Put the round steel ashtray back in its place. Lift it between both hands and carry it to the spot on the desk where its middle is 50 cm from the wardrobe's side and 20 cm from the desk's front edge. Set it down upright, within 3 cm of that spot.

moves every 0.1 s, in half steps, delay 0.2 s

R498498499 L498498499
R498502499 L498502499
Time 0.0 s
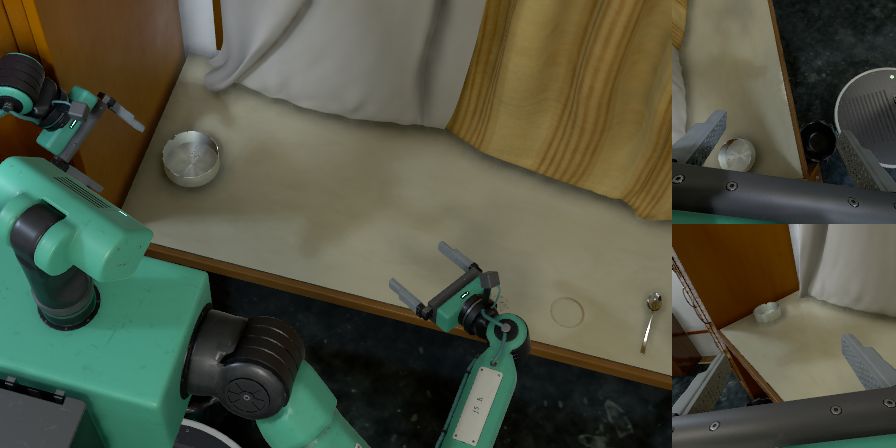C560 R555899465434519572574505567110e552896341 L429858487562578493447534422110e321871493

R498514499e502516501 L498514499e500518500
R498528499e502534501 L497530498e500534500
R498542499e501544503 L497544498e498544499
R498550499e498546503 L499550497e496548495
R499548497e499544502 L499548497e498546496
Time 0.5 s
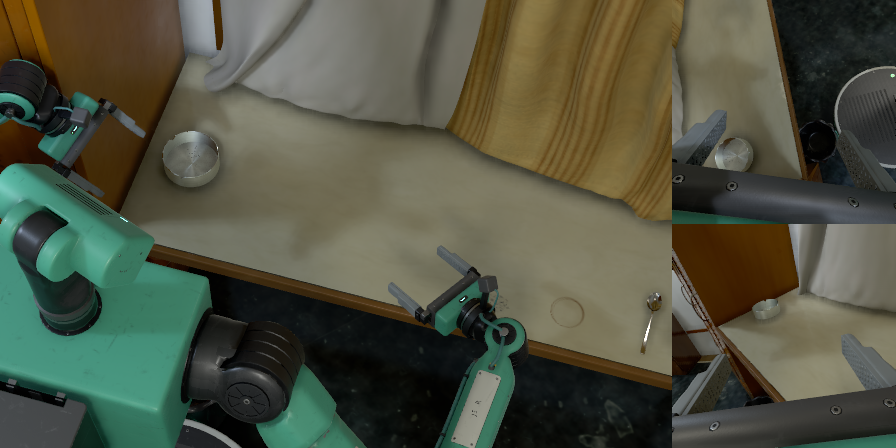C560 R555904465434519572574505567110e552900341 L429863487562578493447534422110e321874493

R499538497e502540501 L498540499e500542500
R497536498e502540501 L497538498e500540500
R497536498e502540501 L497538498e500542500
R498538499e501540503 L498540499e500542500
R498536499e501540503 L498538499e502540501
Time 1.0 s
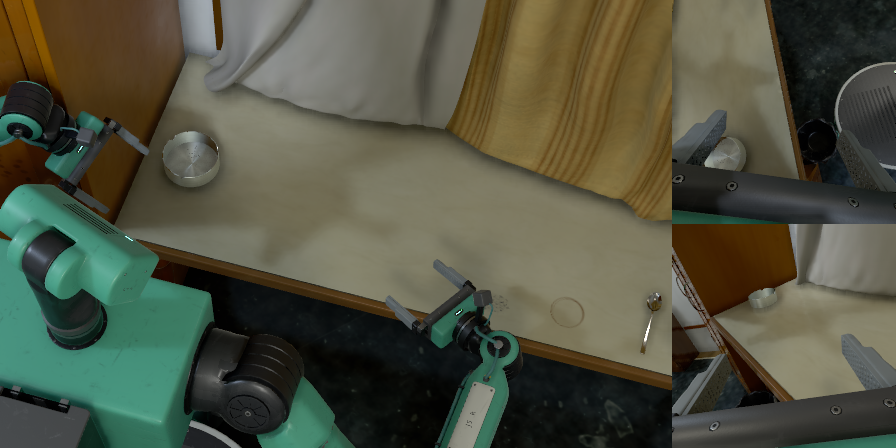C560 R555917465433519572574505567110e552912341 L429876487562578493447534422110e321887492

R498528499e504536500 L498528499e504536505
R498516499e506526502 L498516499e505524508
hold
hold
L498498496
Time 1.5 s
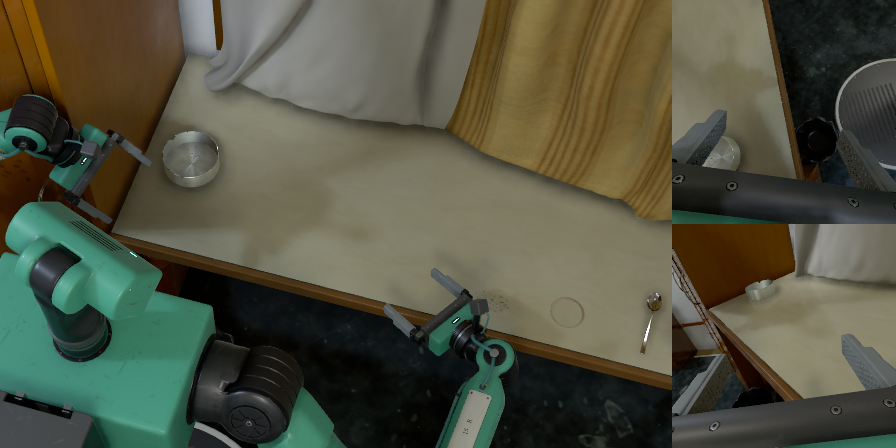C560 R555925465433519572574505567110e552922341 L429884487561579493447534422110e321896493

hold
hold
hold
L503500495499502497500
L509500489499504494500e498500499
L516498482495506492500
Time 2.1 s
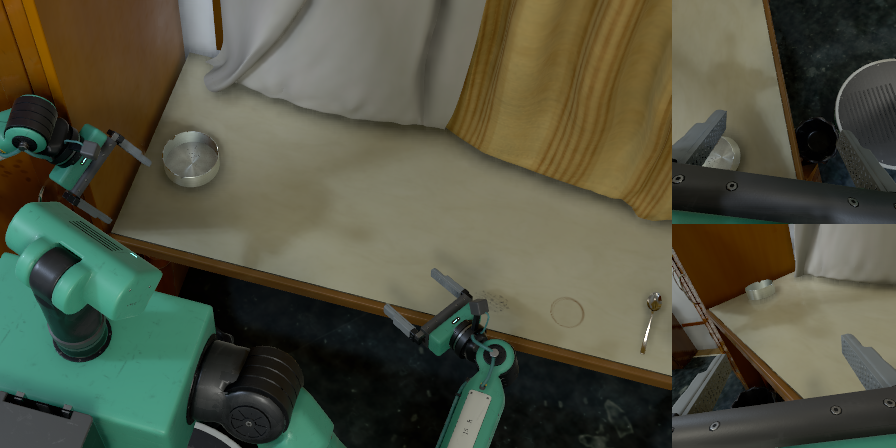C560 R555925465434519572574505567110e552922341 L429884487562578492447534422110e321896493

L522496476495510490500e502502501
L528498470493512484500e499500497
L532496464491514480500e498502496
L537492457488514478500e498502499
L540488455487514475500e500500500
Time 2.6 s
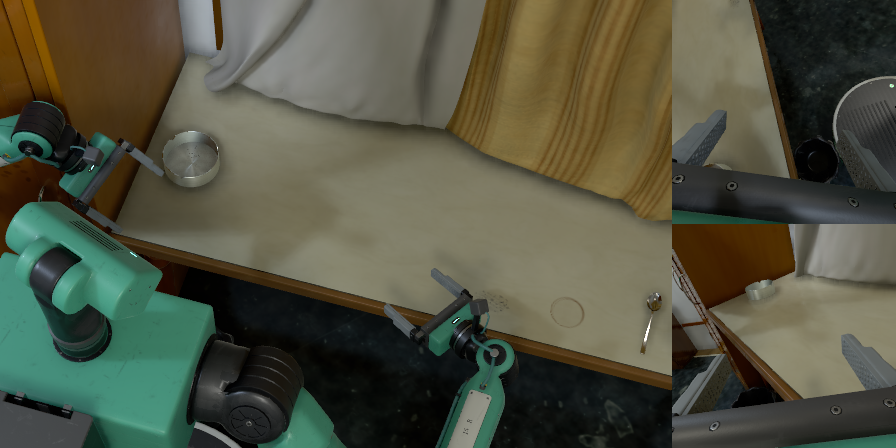C560 R555925465434519572574505567110e552922341 L436883481569571483444536425110e322897493

L543486451485516472500e501504498
L545480448481514469500e503506499
L542476448478510467500e501506498
L540472452477508465500e498506496
L538470458476506463500e499506497
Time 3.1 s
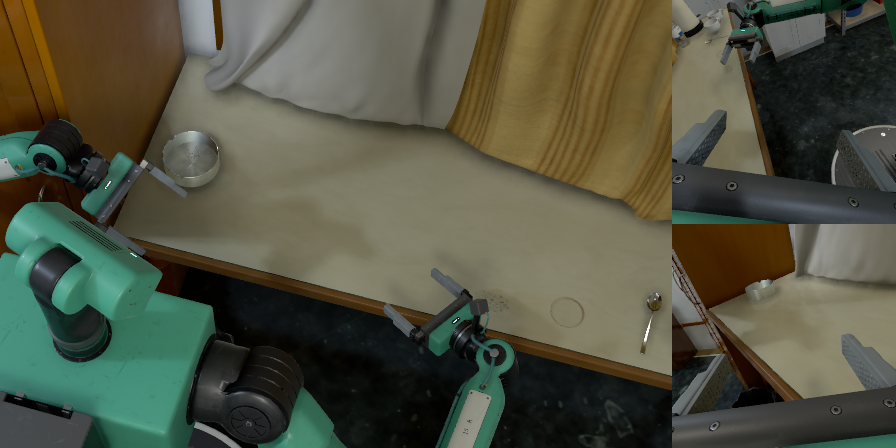C560 R555925465434519572574505567110e552922341 L448879468580547463444539427110e322897493

L536468466472500461500e500506496
L534468476471494463500e499508494
L529468488470490465500e500508496
L524472499469484466500e500506496
L523480512469478471500e499508497
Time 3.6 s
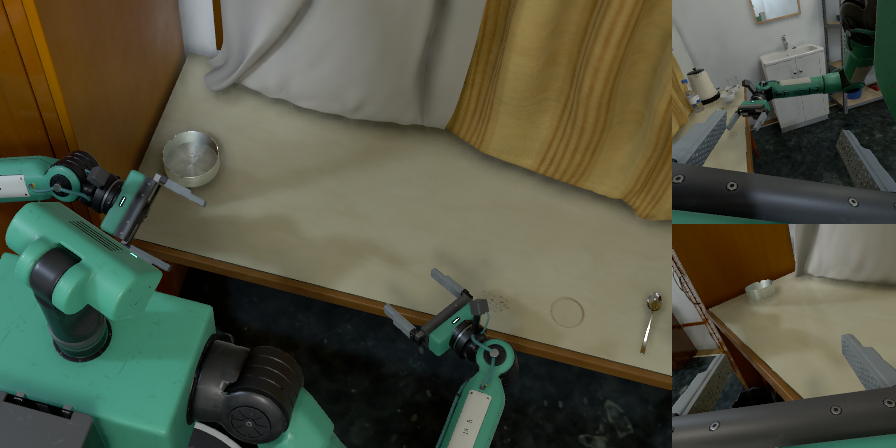C560 R555925465434519572574505567110e552922341 L459871459590507456457537417110e322898492

L518490523469474474500e502508497
L514502535471468479500e500508496
L509514546471462486500e500508496
L502524549471460489500e499506497
L495540553473458495500e499506497
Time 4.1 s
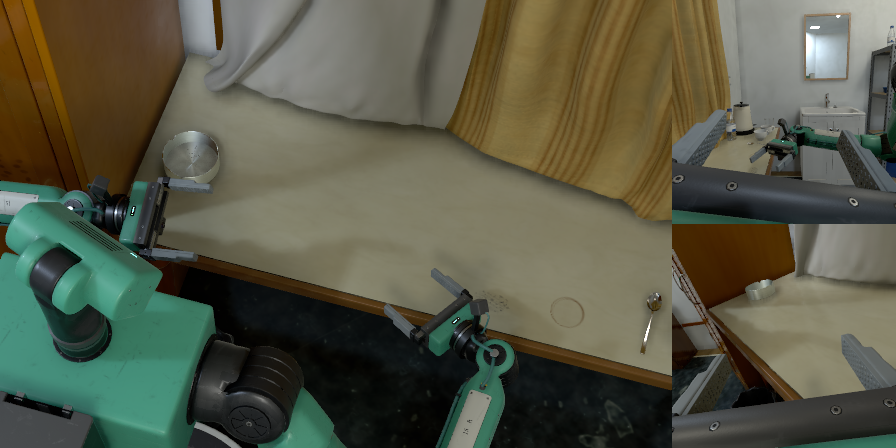C560 R555925465434519572574505567110e552922341 L464868465595475483487517402110e323900492

L489552555476456501500e498504499
L482562555479456508500e501502498
L475570551481456512500e498502499
L468576544482458514500e499504497
L462578538484460518500e501502498
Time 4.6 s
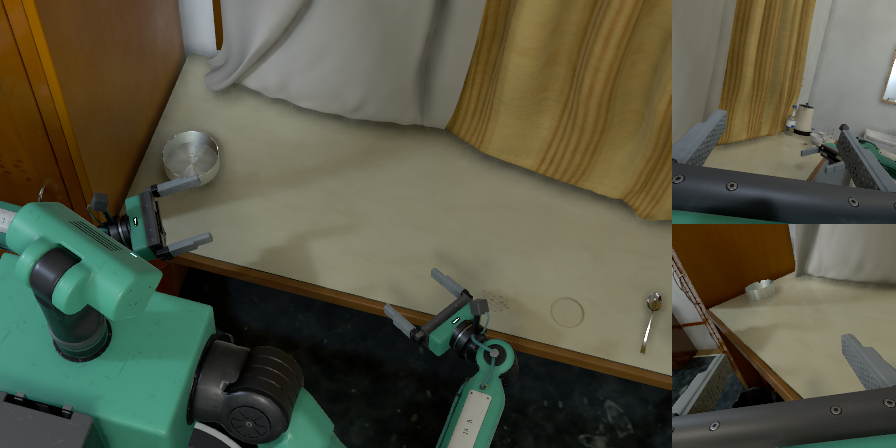C560 R555925465434519572574505567110e552922341 L462882480593476528528493404110e322901491

L458576533487464520500e500500500
L455574526489466521500e500502500
L455568519491468522500e503504499
L455560514491472522500e503502499
L456554510492476521500e500502500
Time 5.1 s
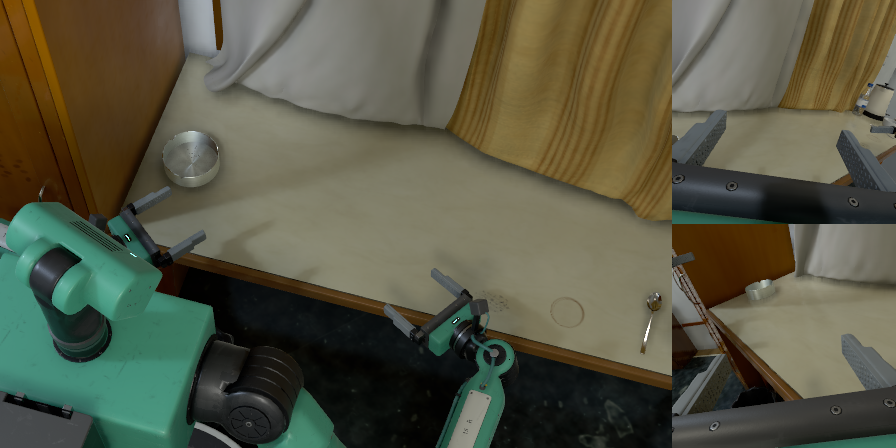C560 R555925465434519572574505567110e552922341 L452904490579498561561490421110e322902490

L461546506494480517500e500502500
L467536503496484514500
L474526500497488512500e500502500
L479518499499492509500e502496504
L488508500500496504500e501496503
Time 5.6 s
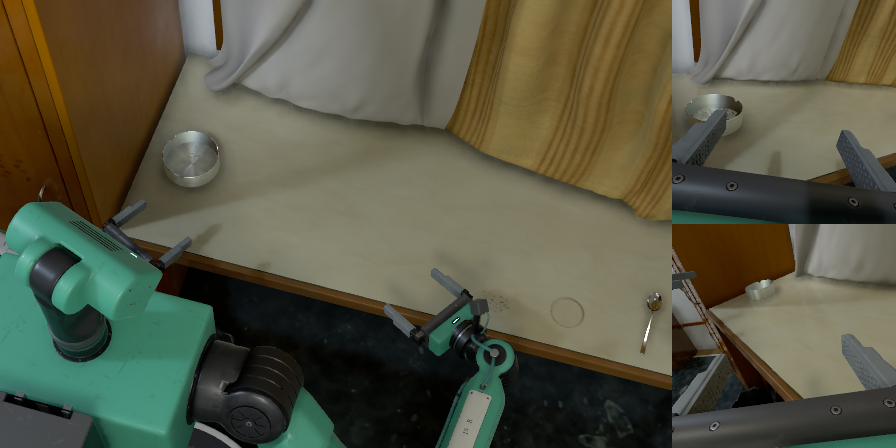C560 R555925465434519572574505567110e552922341 L441918493564515575576498435110e322903489

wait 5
L497498498
hold
hold
hold
R486498510501496498500 L497498498501490503500
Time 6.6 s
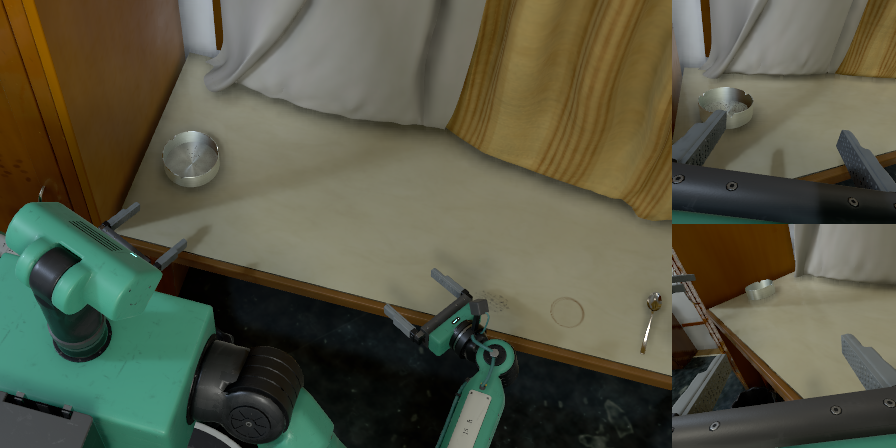C560 R555925465434519572574505567110e552922341 L439919493562518577578500437110e322902490

R473500523499494497497 L494498498500480504497
R460502537499492494500 L494498501498472506500
R449504544499488494500 L492498502497466508497
R446504549499486494500 L491498499495466511500
R444504552499486494496 L490500496493466512500e571556488
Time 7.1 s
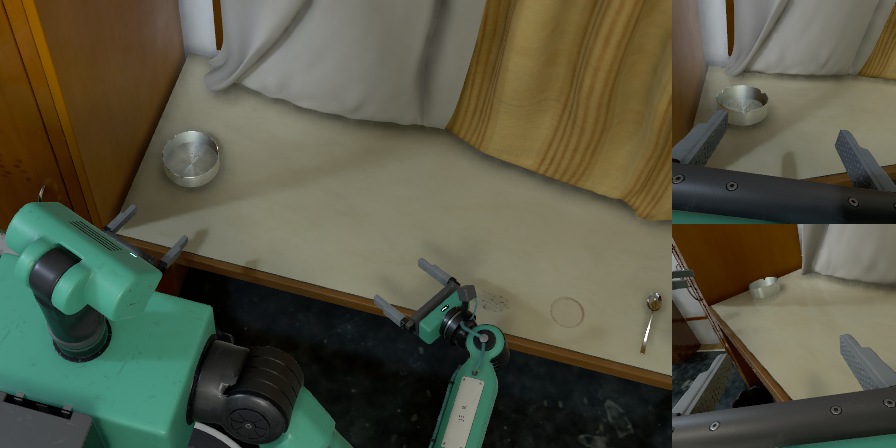C560 R549926471430521568570503571107e555922345 L439919493547521586587503451105e329909490

R437504555498484492500 L492500497490466512500e563568467
R432504559498482492497 L492500497486468515495e559576447
R428504566498482492500 L494502498483472513500e553588423
R423506570498482492497 L494504501481474512497e554606385
R421506573499480490500 L492506505481478512500e556594377
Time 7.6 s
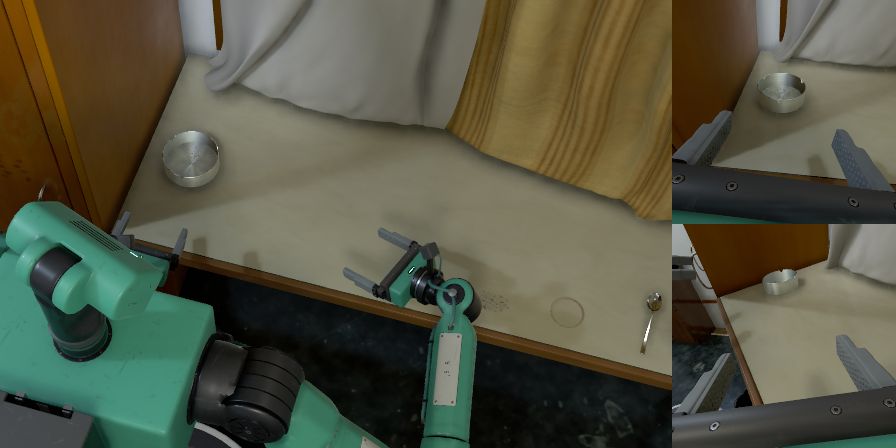C560 R532928487422526556558501581100e562923363 L437919493515534593597512480100e347926483

R422506571499478490496 L495508508479482511497e555566398
R421506573496478491500 L498510515481488507500e548540428
R423506574496478491497 L499512521483494504496e536524454
R421506573499478490500 L502512527485498502500e527518465
R422506571499478490497 L503514533487502499497e520514465
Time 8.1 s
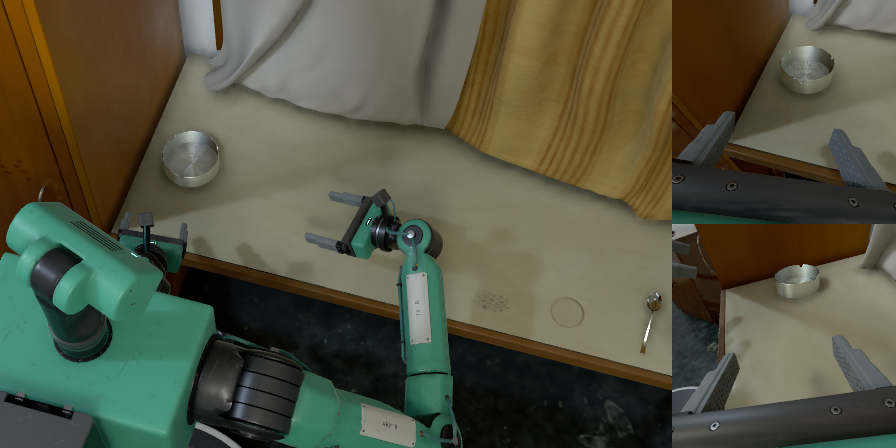C560 R511930508414534539541498591090e561927392 L436922496496553585598519493090e362947456

R423506570497478489500 L506518539490506496500e512516458
R424508572499478487496 L505520548494510494496e500510469
R425508571499476487500 L507522556497514489500e478502493
R423508570497474489496 L507526564500516488496e461496509
R423510570497474489500 L507528568504516486500
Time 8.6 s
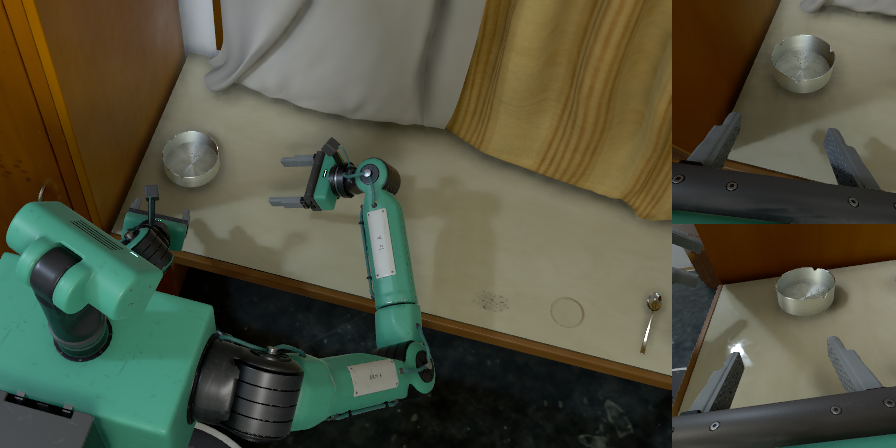C560 R490933528412543518519497598083e551926424 L438927508502561579598515486083e367951446

R427512567499476487497 L508530569505516484497
R431512561499476487500 L506530565504516486500
R438512553499478490500 L502526560503514488500
R452510543499482490500 L501520548501508491500
R466508528500486493500 L501514532500504496500
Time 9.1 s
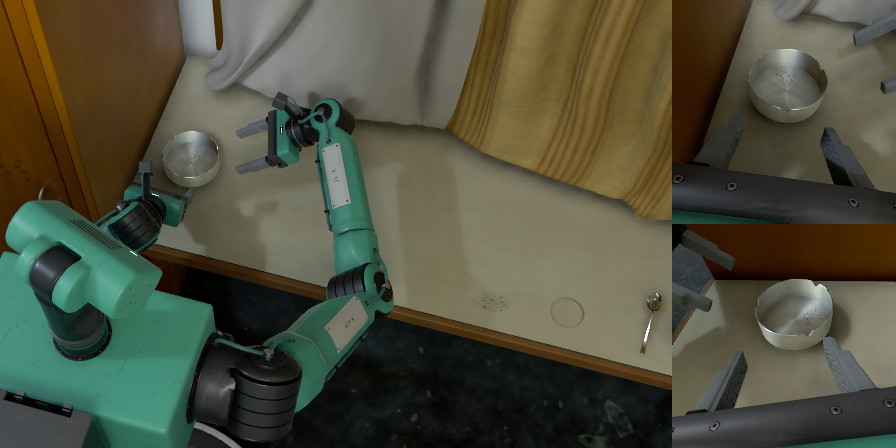C560 R469937547415552495493499600076e532914456 L440936527520558579596504472076e356949449

R483502513500494496500 L500506514e496498502
R496500502499500497497 L499500502501502498497e499500497
R502498497500500500497 L501498498501502498497
L501498498500500500500
hold
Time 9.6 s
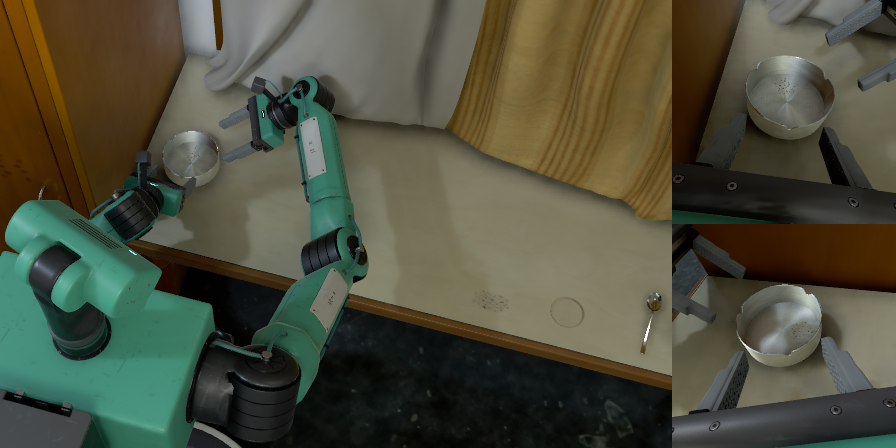C560 R463939553418556487485500599073e520905468 L440939533525557578595500469073e352947451

hold
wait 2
R500496496
L501498498
R500496496
L501498498
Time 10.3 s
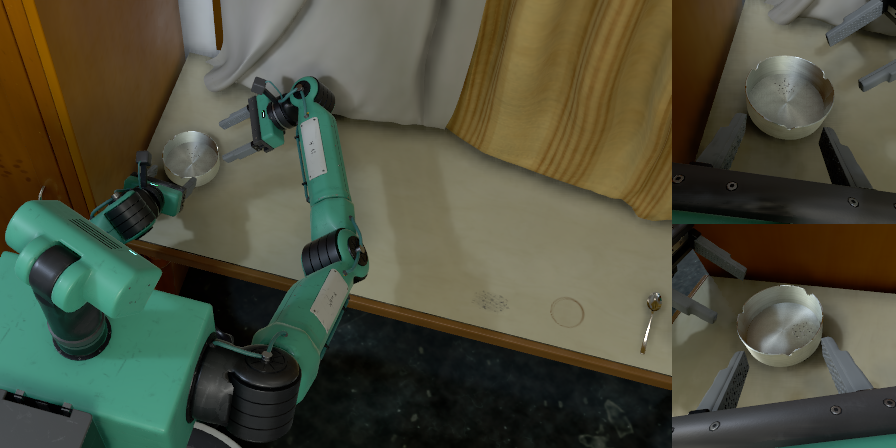C560 R463939553418556487484500599073e521905467 L440939533525557578595500469073e352947451

hold
hold
R495514497 L509510496
R489530495501500498500 L517522499
R485542493 L509534508
R483542494 L497538519
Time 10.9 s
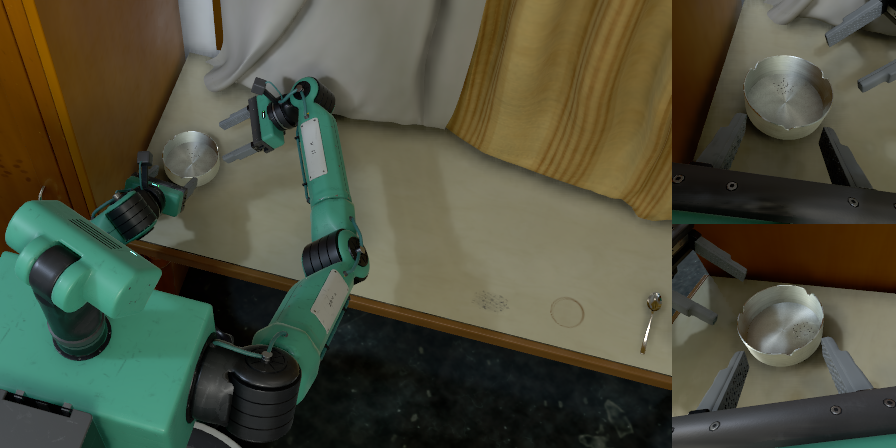C560 R463940552418556487484500599073e520905467 L441940533525557578595500469073e353948451

R480532494 L495530523
R482516495 L497516519
R489506495 L501506510
hold
hold
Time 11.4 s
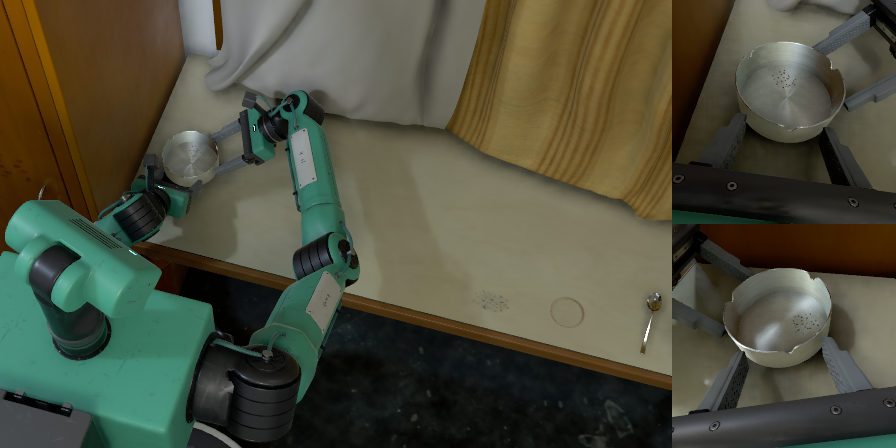C560 R458949551418556487484500599073e516908467 L442948538525557578595500469073e353947451

hold
hold
hold
R494498494 L505496503
R492498490 L507496504
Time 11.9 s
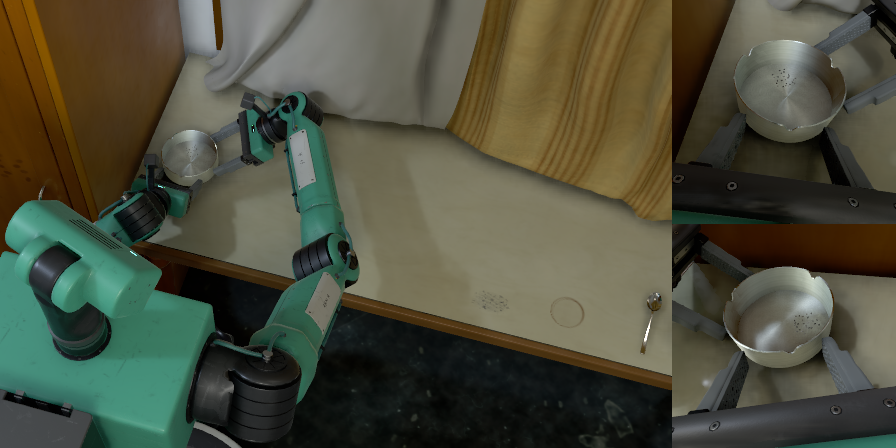C560 R458950551418556488485500599073e516909466 L442949538525557578595500470073e353947451

R490492489 L508492505
R489486488 L508484505
R489472488 L508470505
R487462487 L510458506
R487458487 L510454506
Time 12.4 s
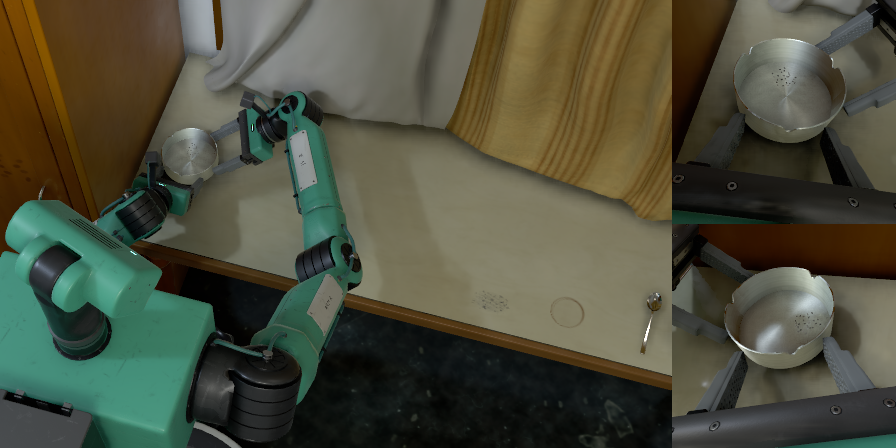C560 R458948551418557490487500599075e518909466 L443947539524558578596501471075e354947452

R487464487 L508460505504504498500
R487478487 L508474505
hold
hold
hold
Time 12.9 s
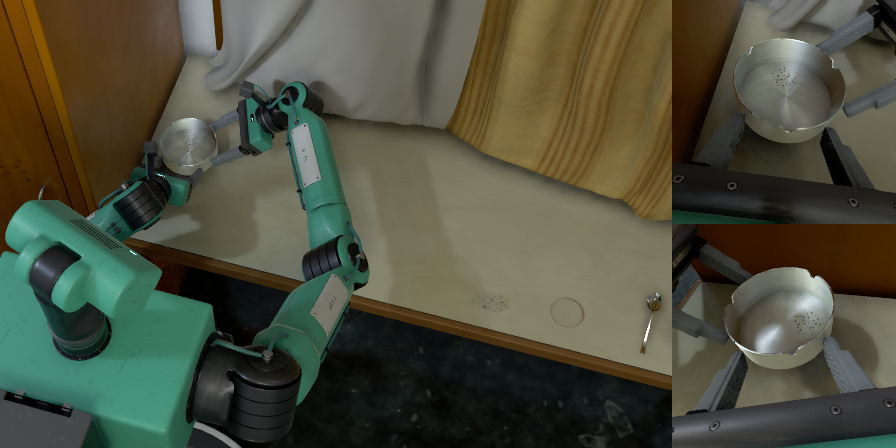C560 R458939551418557490488499599075e521908465 L443939539524557579596500471075e355946455

R507492478499498502500 L526488500503508499500
R528486470499502502500 L546482494503514499500
R551484461499508502500 L570478487504520498500e530496519
R565484456499512502500 L583480484504524498500e539496520
R575488453499512502500 L594482479504526498497e543494522
R580490451499514502500 L599484477505526496500e544492523
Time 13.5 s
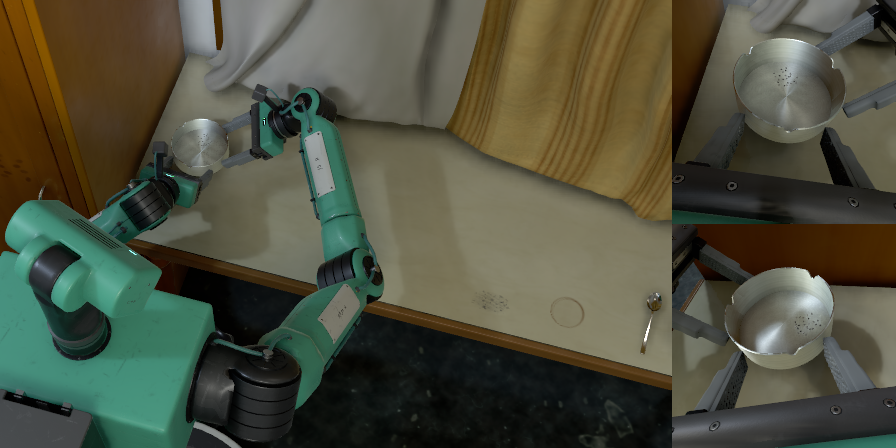C560 R466937548418557497495499600076e530912459 L450937537529557577593500465076e359946458

R580494451497514501500 L600488476505528496500e546490522
R580496451497514501500 L600492476505528496500e544490523
R580498451499516502500 L602494477505528496500e546488522
R580502451499516502500 L603496475505530496500e547486523
R579504453499516502500 L603498475505530496497e547484523
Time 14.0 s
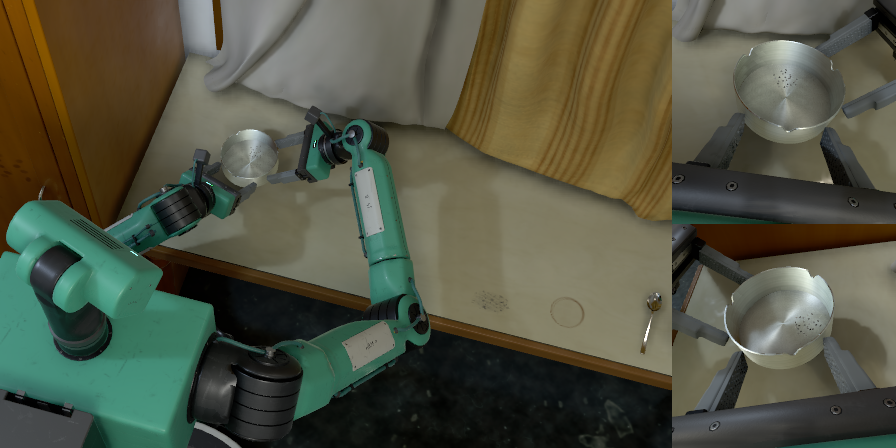C560 R492935538419557513516499599076e550916439 L474934530545554571584500446076e371945462

R581506454499516502500 L606502474503528495500e550484522
R578508455499516502500 L606504474503528495500e553482521
R578514455499518502500 L606506474503530495500e545470538
R577520456499516502500 L604510473503528495500e541462547
R576524458499516502500 L604516473503528495497e548466537
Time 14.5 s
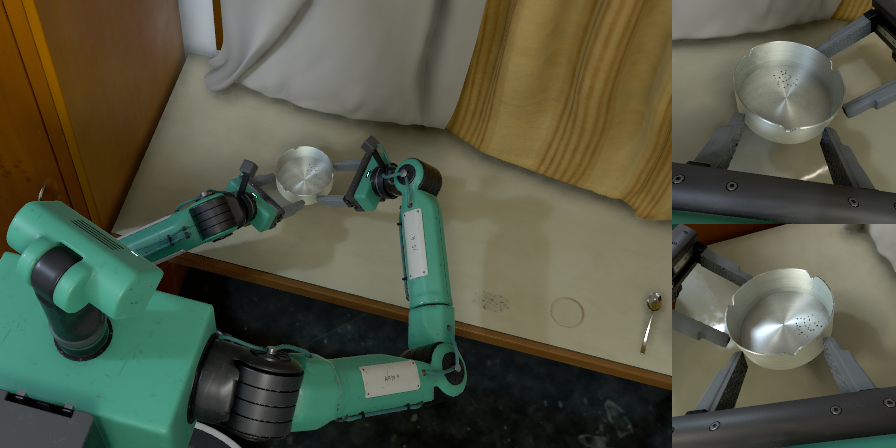C560 R519936527424557532538499593076e564917418 L500936523561552560570500428076e383941466

R568530460499514502500 L596524475503526495500e548468528
R558534464498512499500 L586526476503524495500e543462534
R538538474498508499500 L567530480502520497500e536470525
R521538482499504502500 L549530486502514497500e530484509
R502530489 L530522490e522492499
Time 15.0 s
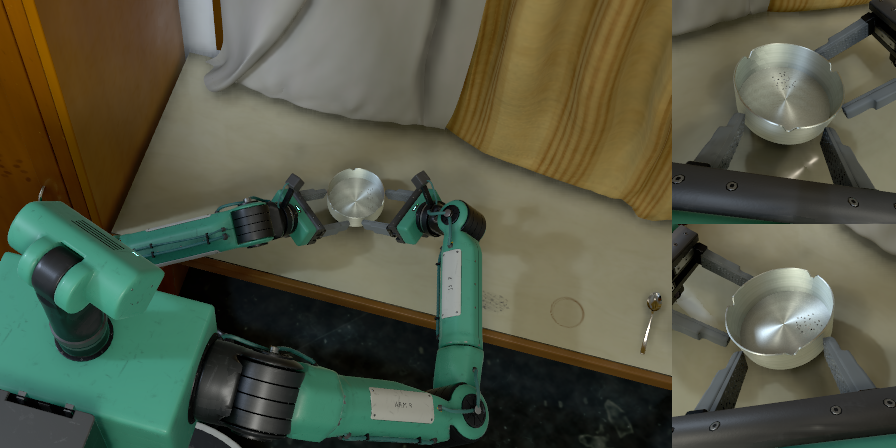C560 R543943517433558546556499583075e571915399 L524943518574549546553500415076e393933475

R490520494 L517512492e514494500
R483508497 L511504493501506498508e511496502
hold
hold
R483504497
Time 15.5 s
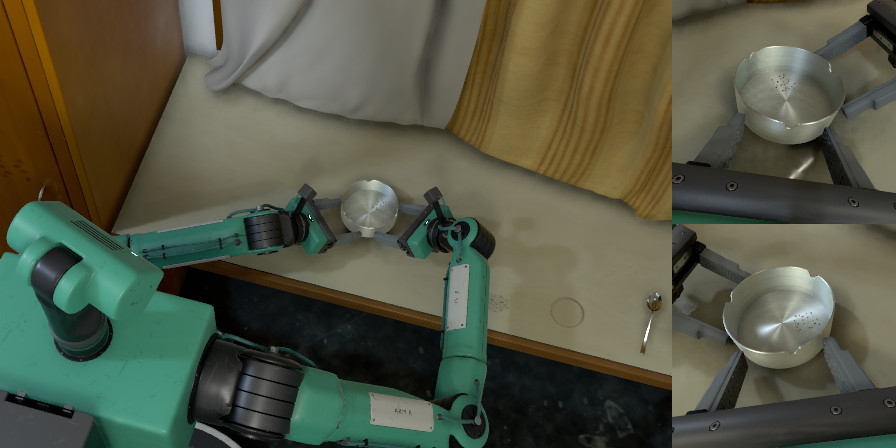C560 R549950515435557549560499580075e571916396 L529949517576548543549501413076e396932475

hold
hold
R492502490497494501535 L500498488498504499534
R502498482 L490494482
R516480479 L478478479
R527456477 L467458477
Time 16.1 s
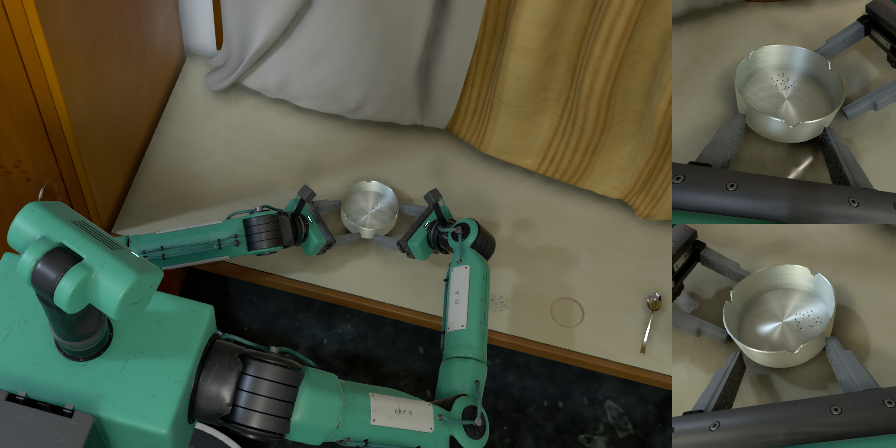C560 R549950514434558548559500581090e571916396 L529950515577548543548501412074e396932475

R528430475 L464432470
R524412477e521468485 L466412464e480494513
R518406483502500501500 L472408461e493492512
R509420489 L478418463e503490511
R505452496 L488448478
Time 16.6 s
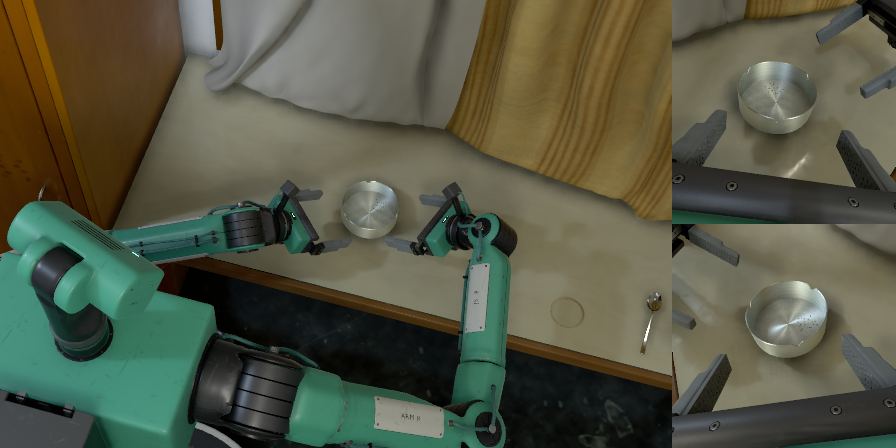C560 R556934508433558547558500582110e576909391 L521933507577548542547501412110e389932477

R499482497 L495482492
R498496499
hold
hold
hold
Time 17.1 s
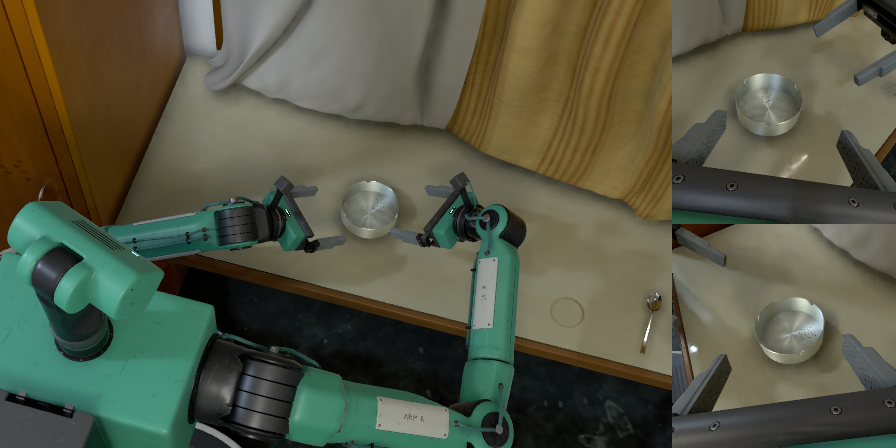C560 R557926507433557547558500582110e579905390 L519925504577548542547501412110e389931479

R496498500
L496498500
R496498500
hold
hold
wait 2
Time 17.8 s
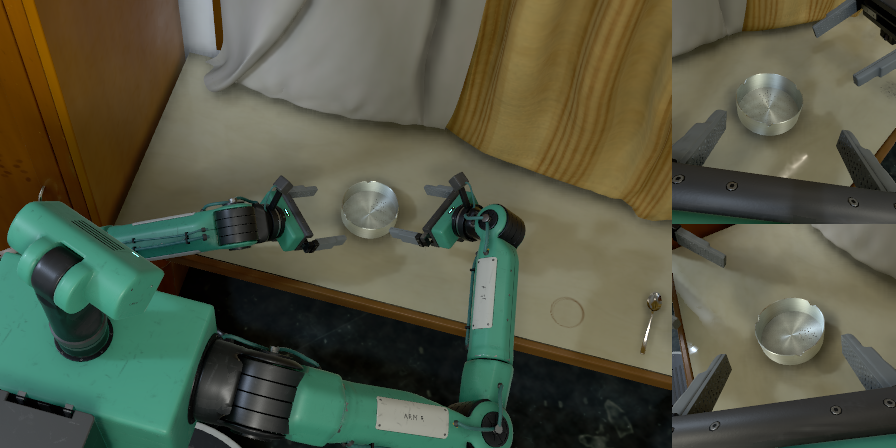C560 R556926507433557547558500582110e578905390 L518925504577548542547501412110e389931479

hold
hold
hold
hold
hold
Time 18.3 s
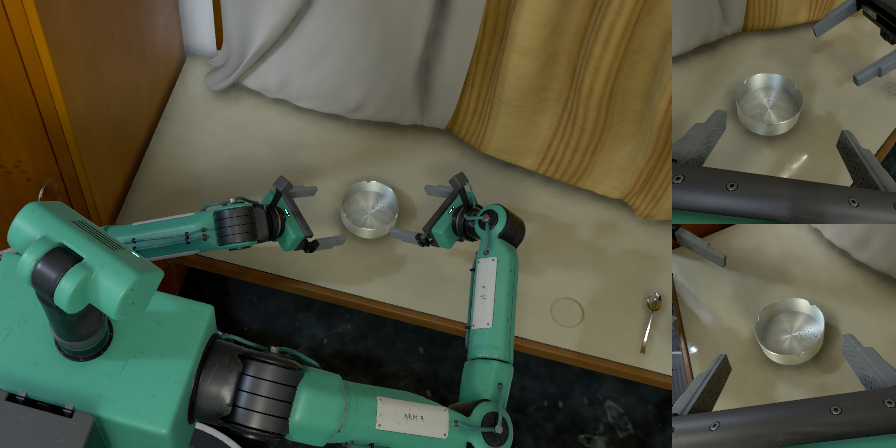C560 R556926507433557547558500582110e578905390 L518925504577548542547501412110e389931479

hold
hold
hold
hold
hold
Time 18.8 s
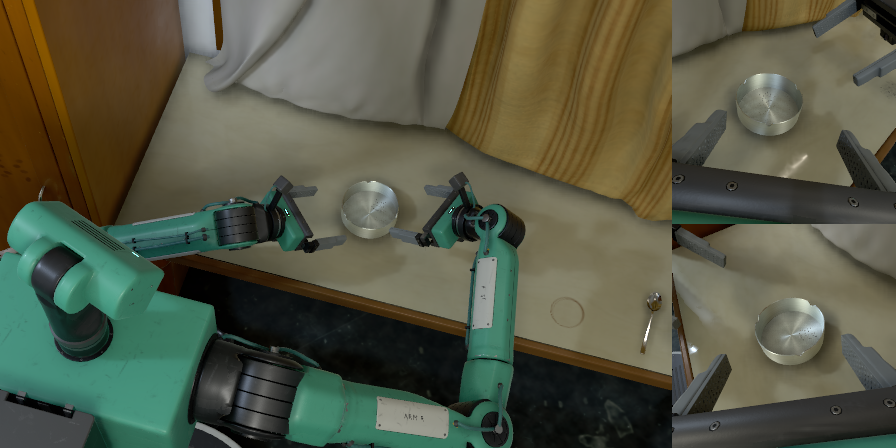C560 R556926507433557547558500582110e578905390 L518925504577548542547501412110e389931479

done
